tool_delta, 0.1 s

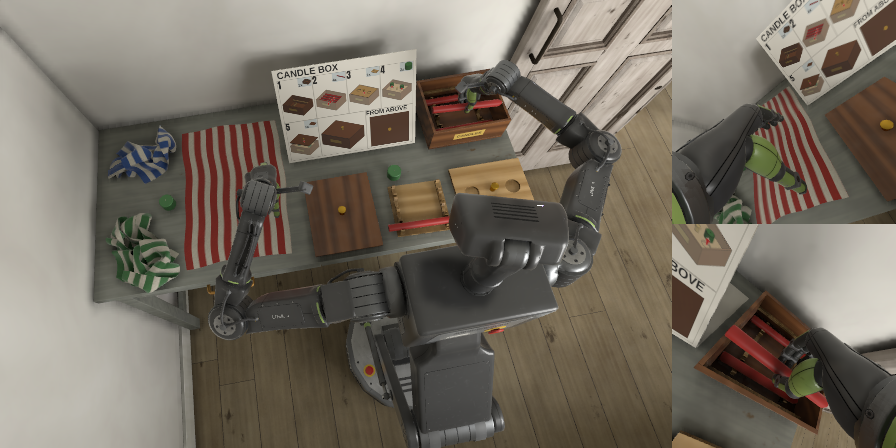R 381 1102 820, 2 99 -15, -23 15 96, 15, tips 16 32 124, 20 63 125, 4 62 125, -13 60 121, -28 59 110. L -179 1009 483, 0 100 0, 18 0 -98, 96, tips 15 12 123, 21 -106 124, 4 -106 125, -13 -107 122, -28 -104 102. Base. Camera 2052, -2 93 36, 100 2 0

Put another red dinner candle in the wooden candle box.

R494524500497500499486t499517495i500492497m500496498r501497499l500500500 L500500500 B500500500
